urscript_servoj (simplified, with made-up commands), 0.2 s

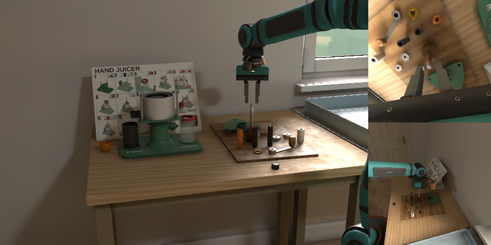R joints -12 -4 107 0 76 37, 601 110 165, 0 0 -100, 42 91 0, 25. Camera -672 712 505, 92 -25 -29, -27 -96 -3
servoj([-0.2014, -0.0660, 1.8762, 0.0012, 1.3319, 0.6396])
rq_move(198)

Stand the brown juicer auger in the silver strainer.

servoj([-0.2019, -0.0627, 1.8990, 0.0012, 1.3057, 0.6403])
